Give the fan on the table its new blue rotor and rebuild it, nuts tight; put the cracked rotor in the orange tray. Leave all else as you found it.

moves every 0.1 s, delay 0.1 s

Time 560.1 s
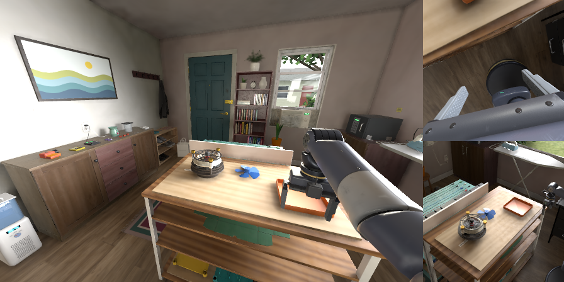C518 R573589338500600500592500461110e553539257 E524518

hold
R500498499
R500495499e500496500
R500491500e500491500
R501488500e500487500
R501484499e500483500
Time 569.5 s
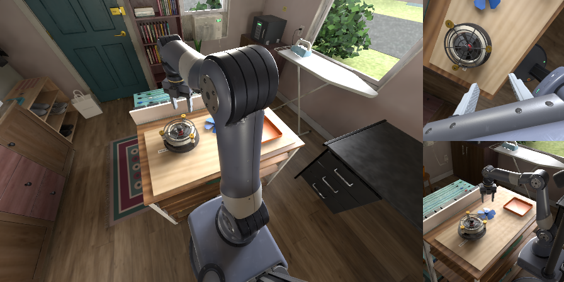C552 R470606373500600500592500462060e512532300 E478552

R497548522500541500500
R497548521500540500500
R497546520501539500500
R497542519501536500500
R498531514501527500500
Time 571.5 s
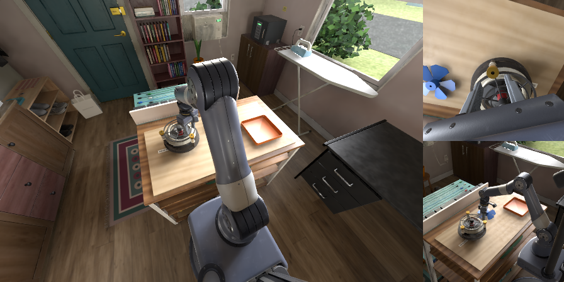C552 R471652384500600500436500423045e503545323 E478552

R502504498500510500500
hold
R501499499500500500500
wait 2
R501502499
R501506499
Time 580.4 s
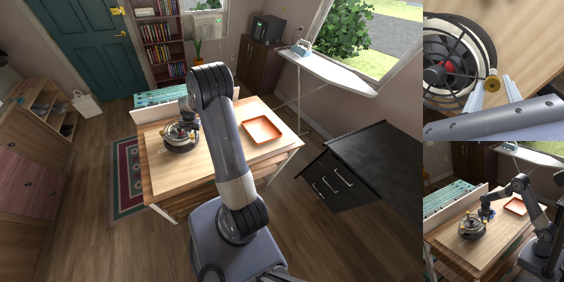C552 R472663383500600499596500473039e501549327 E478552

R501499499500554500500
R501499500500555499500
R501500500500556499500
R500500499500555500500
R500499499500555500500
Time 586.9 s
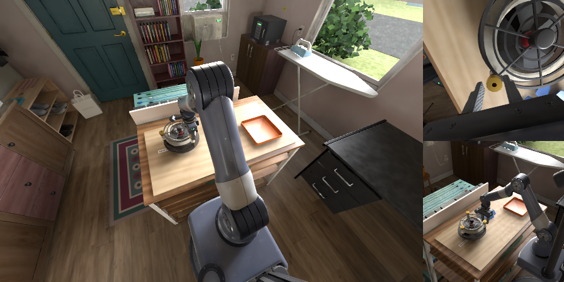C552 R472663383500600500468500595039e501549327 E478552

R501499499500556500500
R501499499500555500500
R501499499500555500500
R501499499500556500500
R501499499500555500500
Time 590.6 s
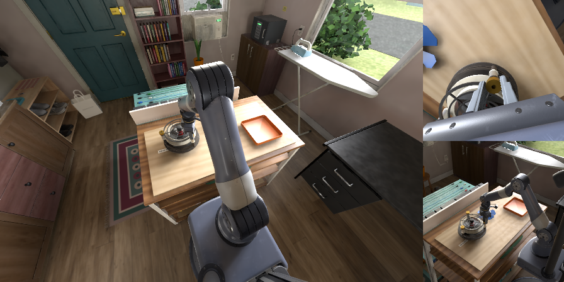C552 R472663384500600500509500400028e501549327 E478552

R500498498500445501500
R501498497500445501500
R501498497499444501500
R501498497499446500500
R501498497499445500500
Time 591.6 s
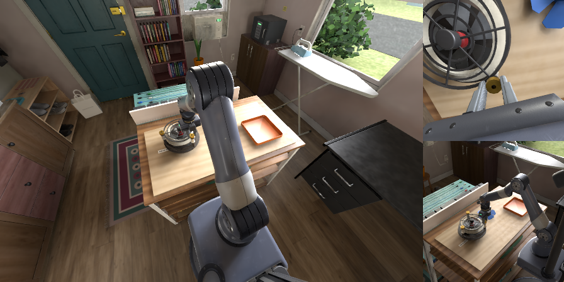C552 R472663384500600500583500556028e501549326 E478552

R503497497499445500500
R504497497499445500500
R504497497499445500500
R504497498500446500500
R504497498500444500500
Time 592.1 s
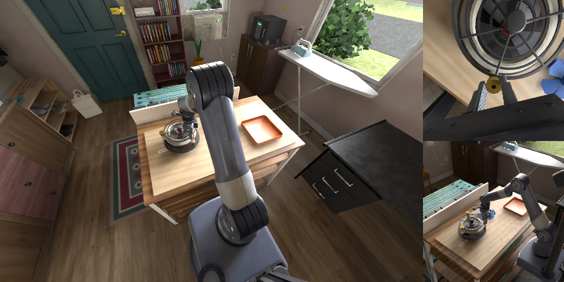C552 R472663383500600500495500600028e502549326 E478552

R504497498500444500500
R504497499500444500500
R504496499500445500500
R503496499500445500500
R503496500500447500500
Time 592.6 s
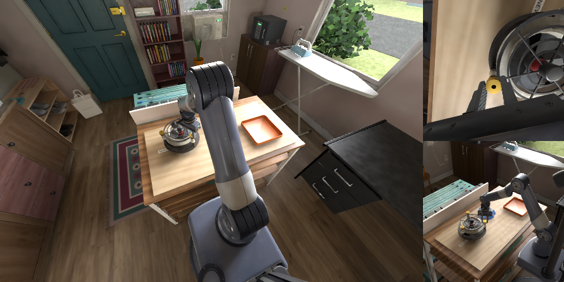C552 R472663383500600500411500546028e502548326 E478552

R503496500500452500500
R502496500500469500500
hold
hold
hold
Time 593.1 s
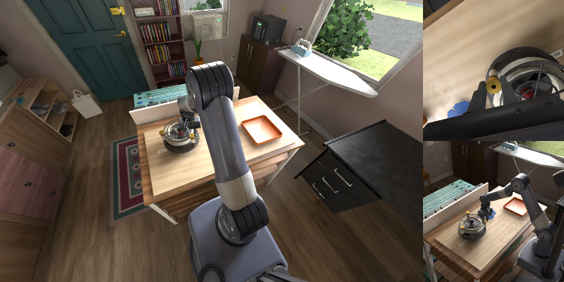C552 R472663383500600500402500480028e501548326 E478552

R502496500500500500511
hold
hold
hold
R501500499500512500500
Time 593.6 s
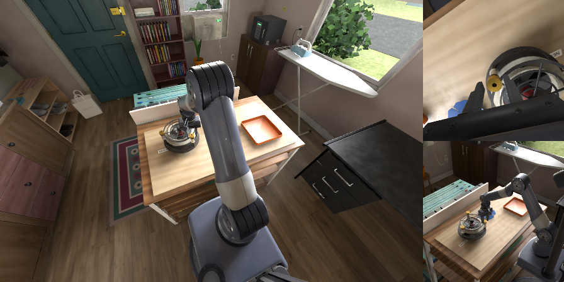C552 R472662383500600500402500480039e501548326 E478552

R501500499500531500500
R501500499500545500500
R501500499500551500500
R500500499500552500500
R500499499500552500500
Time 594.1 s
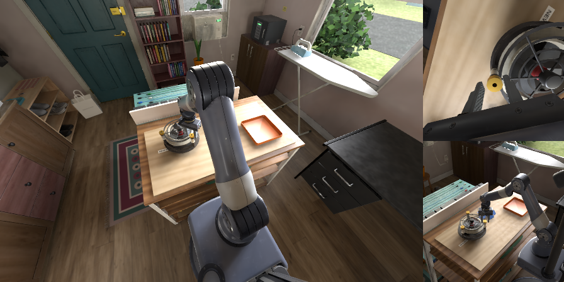C552 R472662383500600500412500548039e501548326 E478552

R501499500500552500500
R501499500500553500500
R501500499500553499500
R501500499500552499500
R501500499500553500500
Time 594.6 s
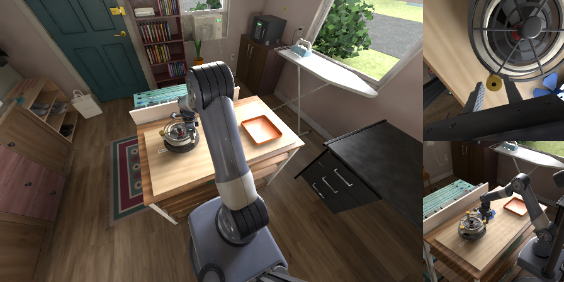C552 R472662383501600500491500600039e501548326 E478552

R501499500500552500500
R500499500500553500500
R500500499500553500500
R501500499500554500500
R501499499500552500500
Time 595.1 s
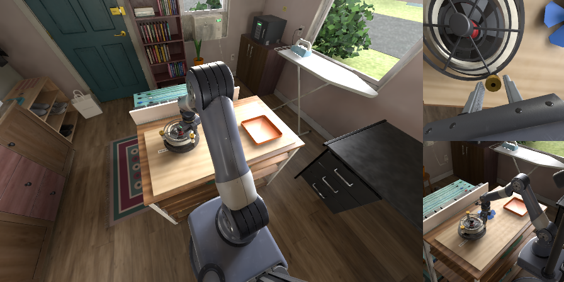C552 R472662383500600500579500562039e501548327 E478552

R501499499500552500500
R501499499500553500500
R501500500500552500500
R501500500500552500500
R500500499500553500500
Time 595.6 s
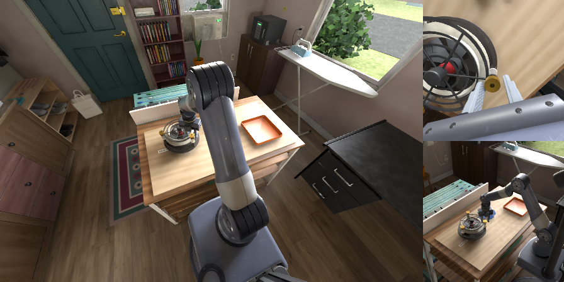C552 R472663383500600500595500468039e501548327 E478552

R500499499500552500500
R501499499500552500500
R501499500500551500500
R501499500500538500500
R501500499500519500500
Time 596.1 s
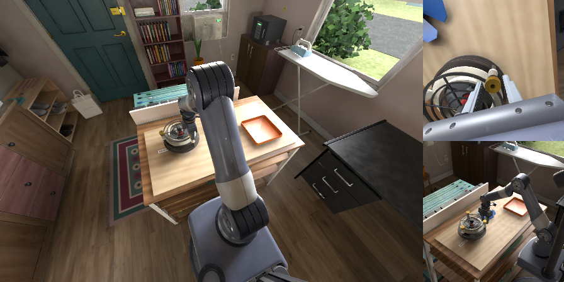C552 R472662383500600500529500404039e501548326 E478552

hold
R501499499500500500500
hold
R500499500500500500492
hold
R501500499500500500492
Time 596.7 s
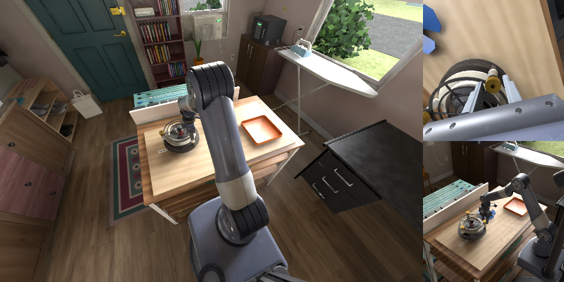C552 R472663383500600500520500402034e501548327 E478552

R501499499500500500492
hold
hold
R501499498500490500500
R501499498500472500492
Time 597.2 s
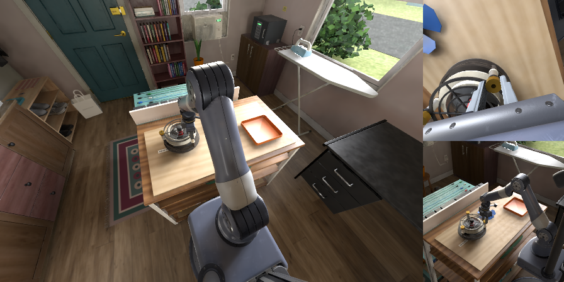C552 R472663384500600500522500402028e501548326 E478552

R501498498500459500500
R501498498500453500500
R501498498500452500500
R502497498500452500500
R502497498500452500500
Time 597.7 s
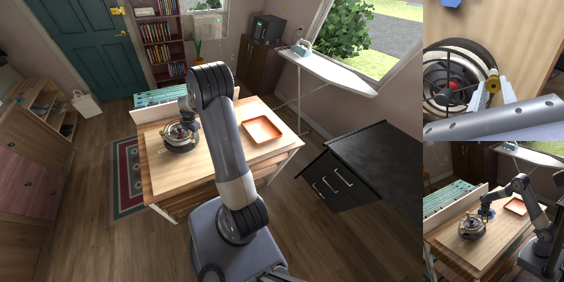C552 R472662384500600500584500446028e501548326 E478552

R502497498500453500500
R502497497500464500500
R502497497500483500500
hold
R502497497499499500500
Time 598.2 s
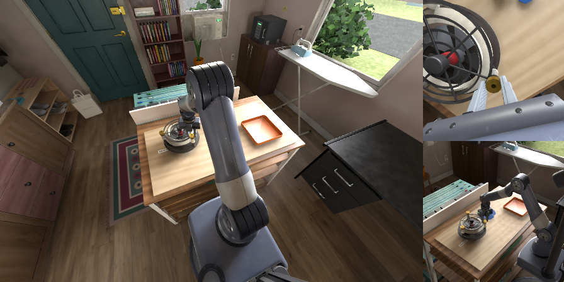C552 R472662383500600500600500502028e502548326 E478552

hold
hold
R502497497499481500500
R502497497499462500500
R502497497499454500500
R502498498499453500500
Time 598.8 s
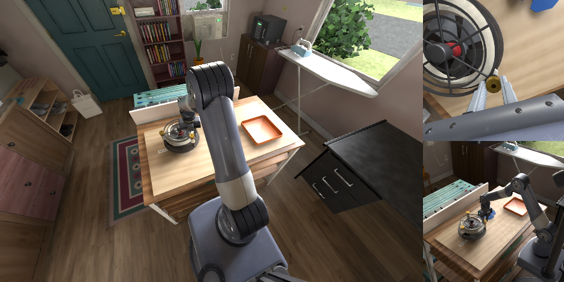C552 R472662383500600500595500530028e502548326 E478552

R502499498499453500500
R502499498500452500500
R502499498500453500500
R502499498500458500500
R502499498500473500500
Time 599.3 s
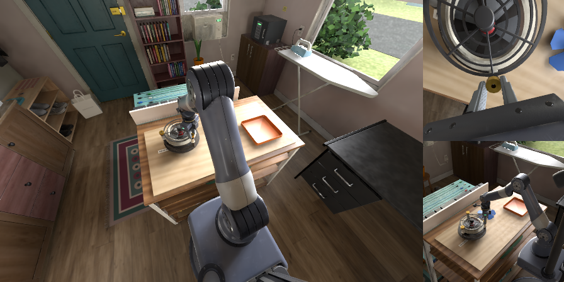C552 R472662383500600500538500593028e502548326 E478552

hold
R502499498499498499500
hold
hold
R502494498
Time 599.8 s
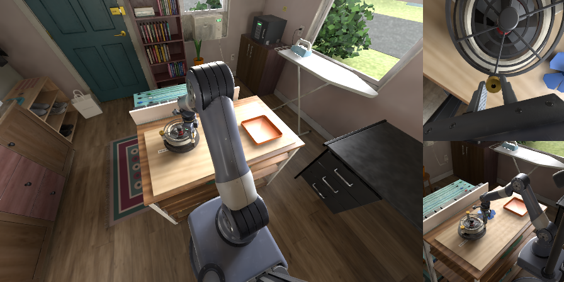C552 R472662383500600500514500599028e501548326 E478552

R502488498
R503482498
R505480497500502500500
R512482492500508500500
R522489485500516500500
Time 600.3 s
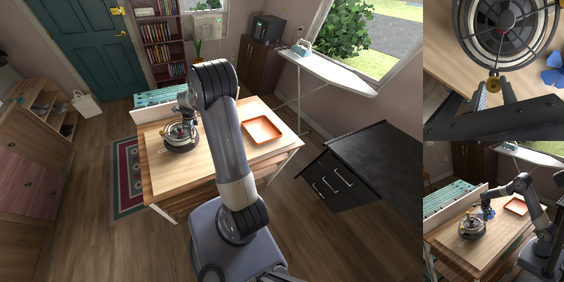C552 R473656383500600500515500599028e503545323 E478552

R533496477500523500500
R540502472500528500500
R540510472500531500500
R537518475500532500500
R530529479500532499500
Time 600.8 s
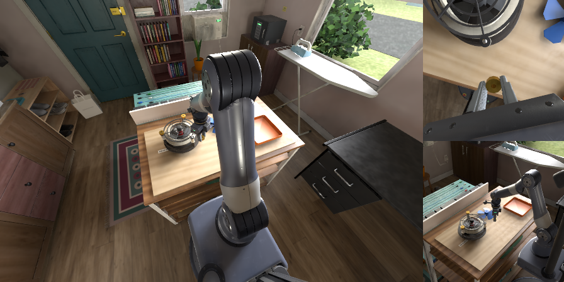C552 R490655372500600500556500583028e512538315 E478552

R525537482500532499500
R521543486499531500500
R518545488500528500500
R514545490500522500500
R510543492500515500500
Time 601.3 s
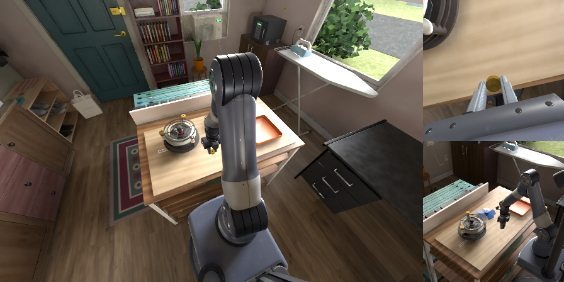C552 R503676363500600499593500538028e514543324 E478552

R505538497500508500500
R502533499
R501523499
R500514499
R500508500
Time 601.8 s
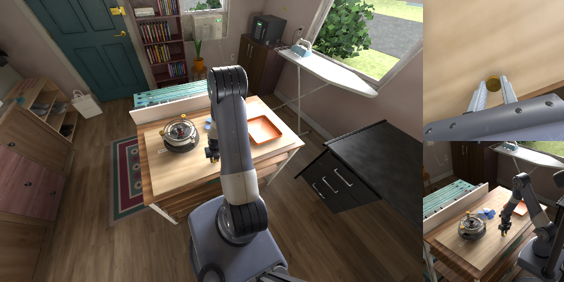C552 R506695361500600499597500524028e512556338 E478552

R500506500
R500507500
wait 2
R500505500
R500503500
R500501500
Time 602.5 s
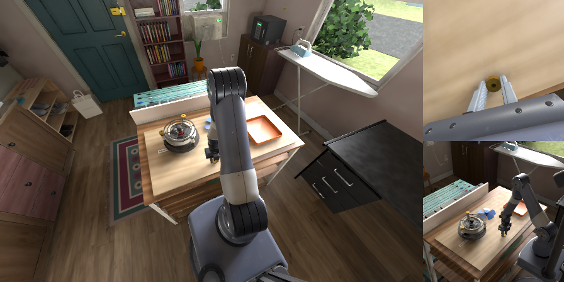C552 R506696361500600499597500524028e512556339 E478552

R500500500500500500517
hold
hold
hold
R500497499
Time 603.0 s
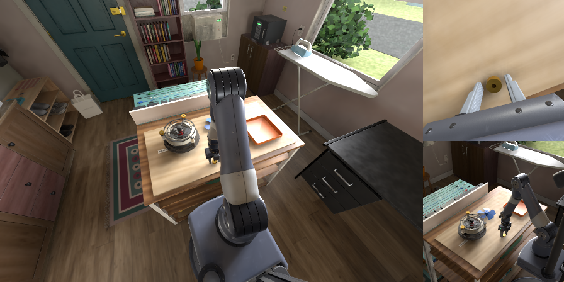C552 R506696361500600499597500524045e512556339 E478552

R500489499
R500480500500501500500
R499468502500505500500
R497458505500511500500
R493454509500522500500
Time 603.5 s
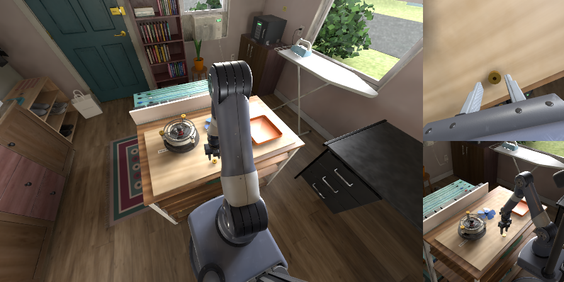C552 R505685361500600499598500518045e513550333 E478552

R488453515500532500500
R486454518500537500500
R484456522500541500500
R480466526500542500500
R476475531500543500500
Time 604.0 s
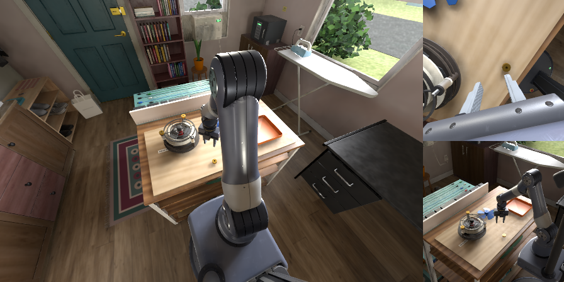C552 R498661371500600500589500455045e515539318 E478552

R473487536499542500500
R470495540500542500500
R468499542500542500500
R467500542500541500500
R467500543500542500500
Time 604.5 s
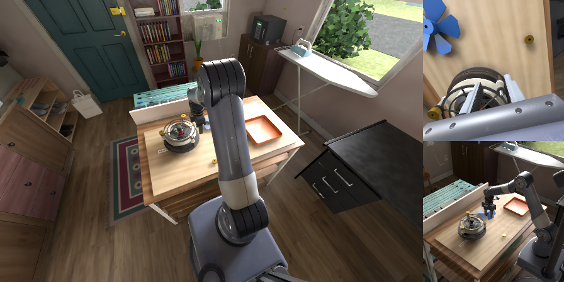C552 R481656392500600499530499405045e508547327 E478552

R467500543501543500500
R468499542501542500500
R468499542501541500500
R469500542501541500500
R471500538501538500500
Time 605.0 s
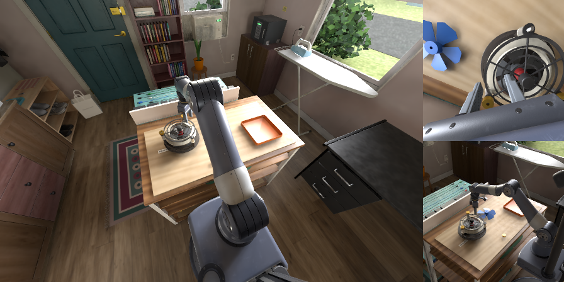C552 R463656415501600499453499411045e497566342 E478552

R479499527501527501500
R486498518501518501500
R494497509501509500500
R499499503
hold
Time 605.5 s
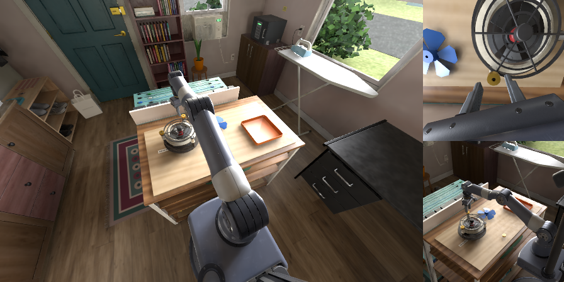C552 R454656426500600500424500435045e491586351 E478552

hold
R501503499
R501507499
R501512499
R500515499
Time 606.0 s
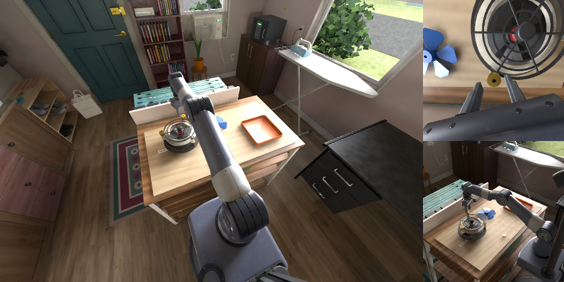C552 R454658426500600500424500435045e491587351 E478552

R500513499
R501509499
hold
hold
hold
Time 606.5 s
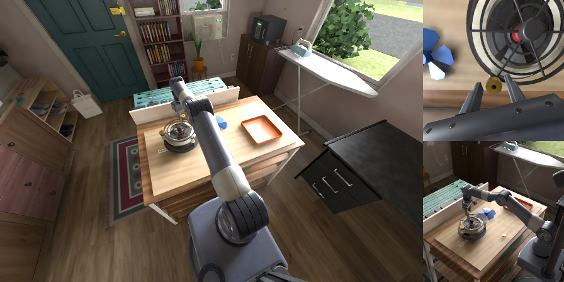C552 R454664426500600500424500434045e490588351 E478552

R501499499500500500492
hold
R501499499500500501492
R501499500500500501492
R501499500
R501499500500500500492
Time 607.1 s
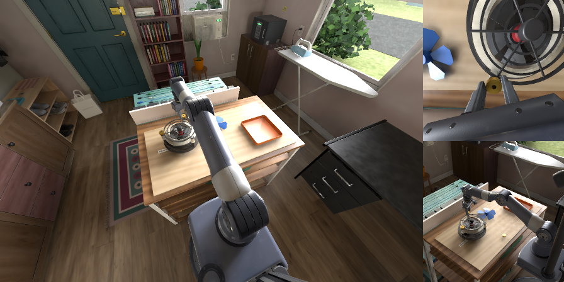C552 R454664426500600500424499434029e491588352 E478552

hold
R501499500500500500492
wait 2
R501499500500495500500
R501499500500487500500
R501499499500475500500
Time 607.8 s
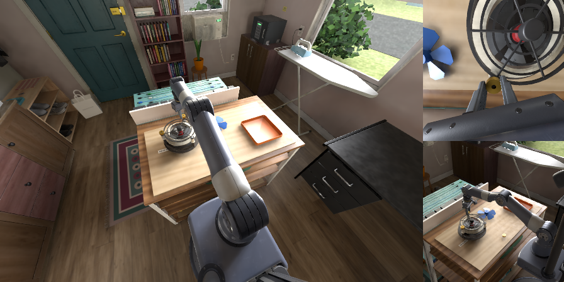C552 R454664426500600499426499433028e491589352 E478552

R501499499500463500500
R501499499500453501500
R501499499500447501500
R501499499500446501500
R501499499500446501500
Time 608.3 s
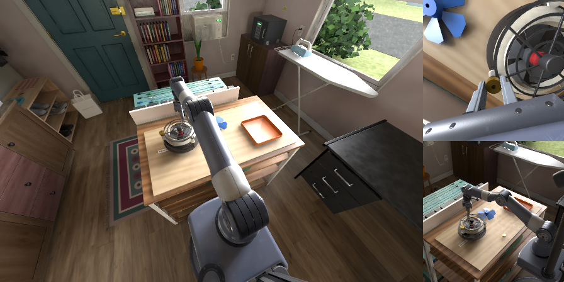C552 R454664426500600499489499401028e491589352 E478552

R501499498500446501500
R501499498500444501500
R501499498500444501500
R501499498500445501500
R501499497499445501500
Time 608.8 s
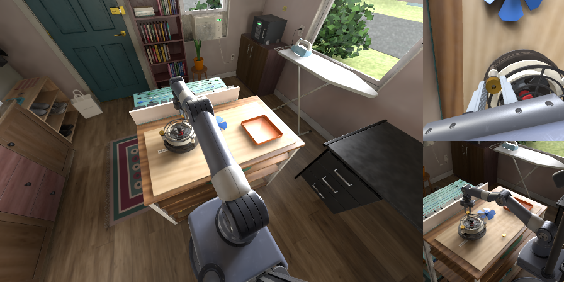C552 R454664426500600500580500439028e491589351 E478552

R501499497499446501500
R502499497499445501500
R502499497499444501500
R502499497499446501500
R502499497499445501500
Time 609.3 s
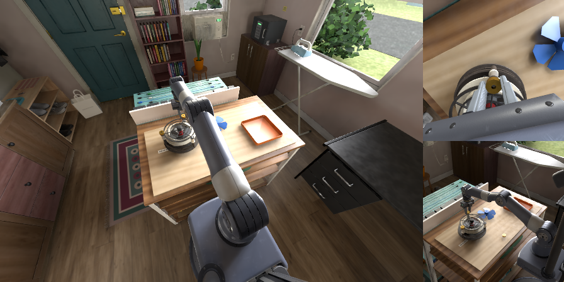C552 R454664426500600500593500537028e491589351 E478552

R503499497499445501500
R503499497499445501500
R503499498499445500500
R503499498499445500500
R503499498499446500500
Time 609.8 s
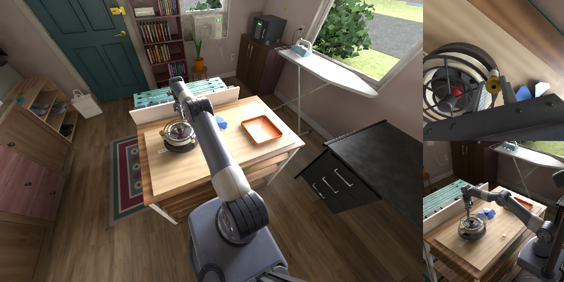C552 R454664426500600500515500599028e490589351 E478552

R503499498499446500500
R503499499499446500500
R503499499499444501500
R503499499500445501500
R503499499500446500500
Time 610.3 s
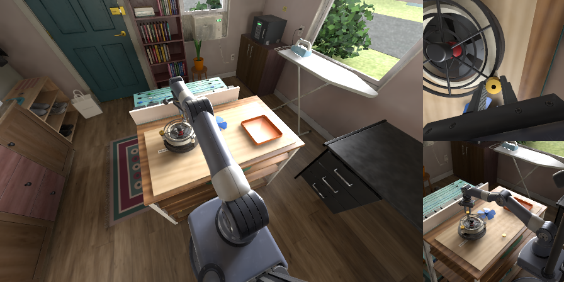C552 R454663426500600499423500564028e490589352 E478552

R503499500500446500500
R502499500500451501500
R502499500500469501500
hold
hold
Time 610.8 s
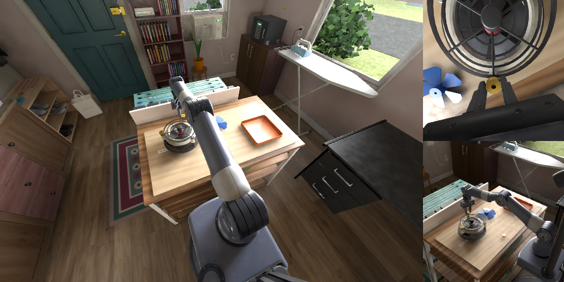C552 R454663426501600499402501483028e490589352 E478552

hold
R502499500500500501511
hold
hold
hold
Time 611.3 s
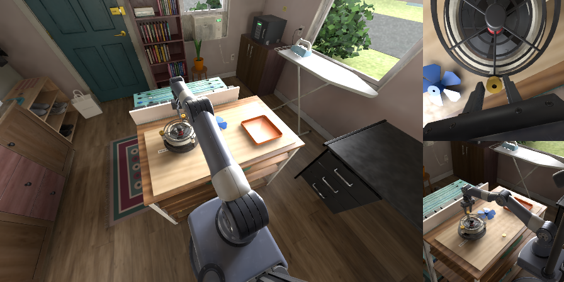C552 R454663426500600499402500481038e491589352 E478552

R501499499500512500500
R501499499500533499500
R501499499500548499500
R500499499500553500500
R500499499500555500500
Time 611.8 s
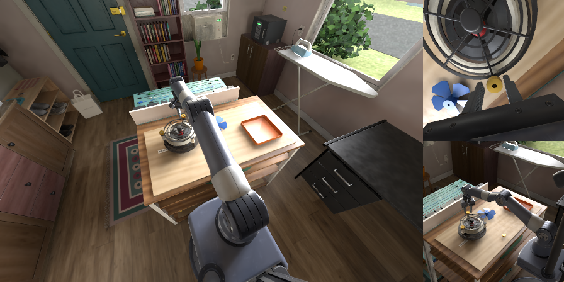C552 R454663426501600499403501523039e490589352 E478552

R501499499500556499500
R501500499500555499500
R501499499500555499500
R501499499500554500500
R501499500500556500500
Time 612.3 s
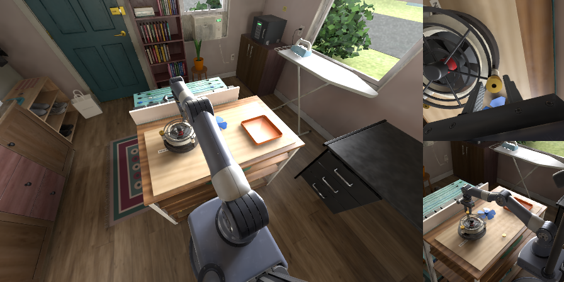C552 R454663426501600499470501595039e490589352 E478552

R501499500500555499500
R501499499500556499500
R501499498500555499500
R501499499500555500500
R500500500500554500500
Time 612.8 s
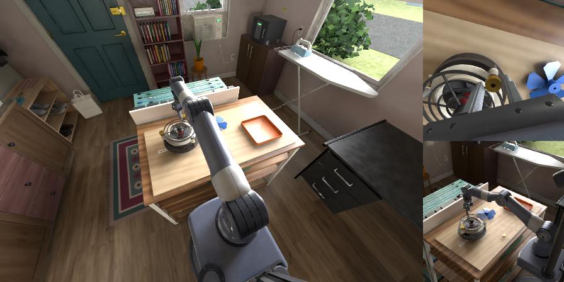C552 R454663426501600499567500574039e490589352 E478552

R501499499500554500500
R501499499500555499500
R501499499500555499500
R500500499500556500500
R501499499500555500500
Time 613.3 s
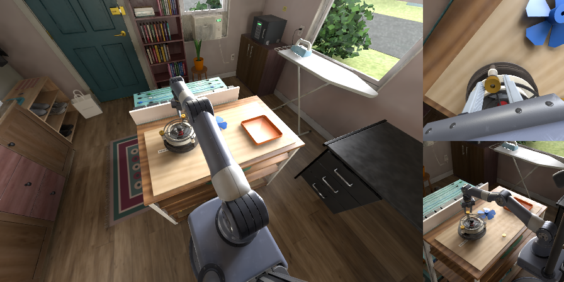C552 R454663426500600499600500491039e490589352 E478552

R501498500500554499500
R501499500500554499500
R501500499500554500500
R501499499500555500500
R501499499500556499500
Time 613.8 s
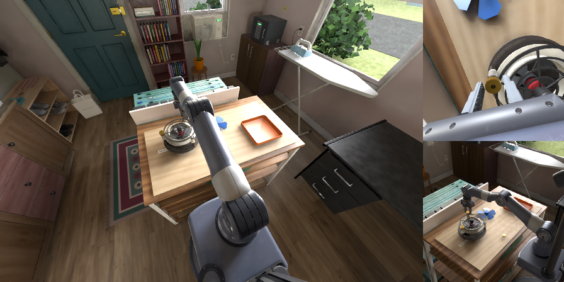C552 R454664426500600499534499406039e491589352 E478552

R501499499500555499500
R501499499500555499500
R501499499500554500500
R501499499501540500500
R501499500501519500500
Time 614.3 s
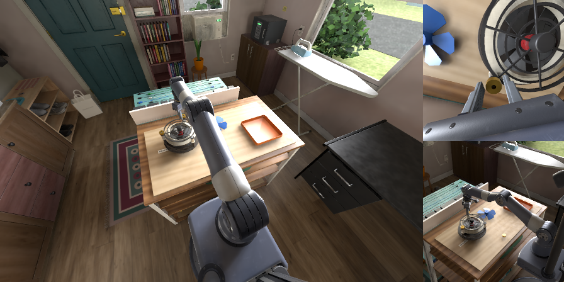C552 R454664426500600499436499423039e491589352 E478552

R500499499500505500500
hold
hold
R501499499500499500492
hold
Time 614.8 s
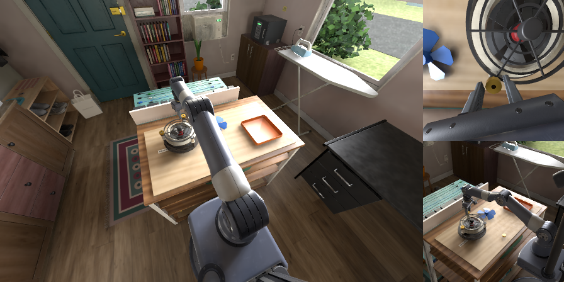C552 R454663426500600500424500435039e491588351 E478552

R501499499500500500500
R501499499500500500492
hold
hold
R501499499500489500500
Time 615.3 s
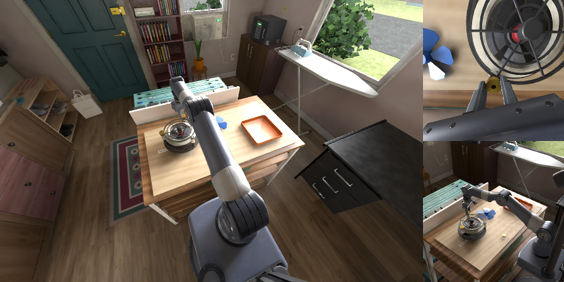C552 R454663426500600500424500435029e491588352 E478552

R501499499500468500492
R501499499500452501500
R501499499500447501500
R501499499500445501500
R501499499500445501500
